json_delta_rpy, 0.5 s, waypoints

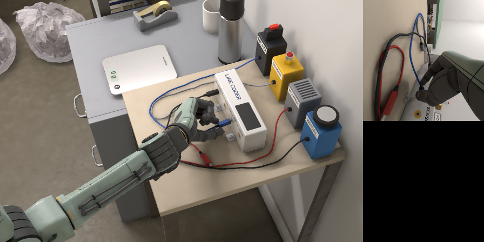R 486 424 42, 76 28 -58, -32 95 3, 5, tips 19 39 149, 21 74 150, 8 52 89, -13 48 79. Camera 463 -297 1029, -5 60 -80, 100 3 -4

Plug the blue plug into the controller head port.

{"arm": {"position": {"x": -4.0, "y": -2.1, "z": -2.0}, "rotation": {"roll": -0.1, "pitch": 0.0, "yaw": 0.1}, "grip": 0.04, "thumb": {"thumb_x": 0.2, "thumb_y": 2.1, "thumb_z": 0.0}, "index": {"index_x": -0.1, "index_y": -1.7, "index_z": 0.0}, "middle": {"middle_x": -0.3, "middle_y": 0.0, "middle_z": 0.8}, "ring": {"ring_x": 0.0, "ring_y": 0.0, "ring_z": 1.0}}}
